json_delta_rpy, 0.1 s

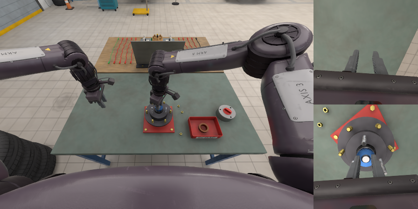R 479 -13 162, 0 0 -100, -87 49 0, 24. L 477 287 193, 0 0 -100, -100 -9 0, 30. Base. Head 0 55. Camera 123 1 685, 57 0 -82, 0 -100 0

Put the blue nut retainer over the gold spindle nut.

{"right": {"position": {"x": 0.4, "y": -0.3, "z": 5.8}, "grip": 0.22}, "left": {"position": {"x": 0.3, "y": 0.1, "z": -0.2}}}
